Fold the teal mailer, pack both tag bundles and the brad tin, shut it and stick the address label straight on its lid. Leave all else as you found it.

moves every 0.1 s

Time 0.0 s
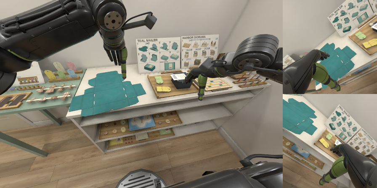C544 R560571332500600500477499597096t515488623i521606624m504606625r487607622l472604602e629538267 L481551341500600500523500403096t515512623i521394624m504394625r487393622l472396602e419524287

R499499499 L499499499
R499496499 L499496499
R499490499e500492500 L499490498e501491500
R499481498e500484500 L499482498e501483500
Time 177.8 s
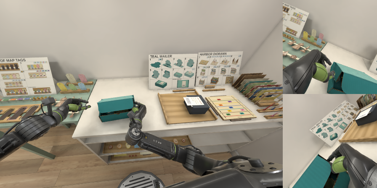C544 R491617349450523583586499552000t516539624i517551626m506545563r490543556l478542551e562628275 L426602334562559551562502422011t515472624i515434625m506457574r490460566l479461559e373578224

L514486503492509515500
L518488503493507516500
L519489503494507516500
L519490503494507516500
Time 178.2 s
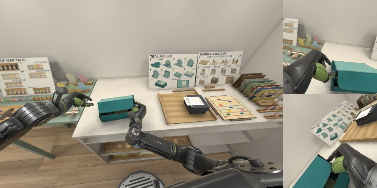C544 R491617349450523583586499552000t516539624i517551626m506545563r490543556l478542551e562628275 L432598335552577538552507415011t515472624i515434625m506457574r490460566l479461559e373577235

L519490503494506517500
Rt503536480 L520489504494506517500e510493538
L519489504494507516500e512492537
L519489503494507516500e514492536
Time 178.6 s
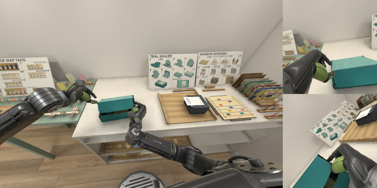C544 R491617349450523583586499552000t516539624i517551626m506545563r490543556l478542551e561628275 L439594336534590526541510409011t515472624i515434625m506457574r490460566l479461559e377575250

L520490502494506517500e516491537
L519490503495506517500
L519491503494506516500
L519490503494506516500
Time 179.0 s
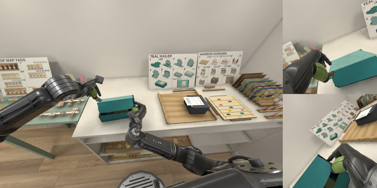C544 R491616349450523583586500552000t516539624i517551626m506545563r490543556l478542551e561628274 L445591337516597517531511406011t515472624i515434625m506457574r490460566l479461559e385570265

L518491503495506515500
L515493502496505513500
L510495500497503509500
hold
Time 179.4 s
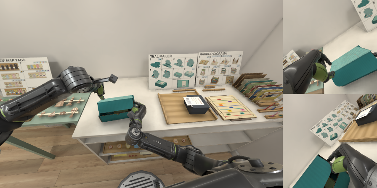C544 R491617349450523583586500552000t516539624i517551626m506545563r490543556l478542551e561628274 L450589338498600510523510403011t515472624i515434625m506457574r490460566l479461559e392565275

hold
hold
hold
hold
Lt500506501i500493502m500500505r500500501
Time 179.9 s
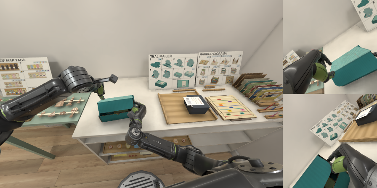C544 R491617349450523583586500552000t516539624i517551626m506545563r490543556l478542551e561628274 L450589338498600509522510403012t515472624i515434625m506457574r490460566l479461559e392565275

Lt500518502i499480502m499496522r499501515l501502506
Lt500531501i502472501m498473543r498486542l500498528
Lt500532498i503471497m497451542r495452552l496473546
Lt500522497i505481497m498444525r498436535l492444537
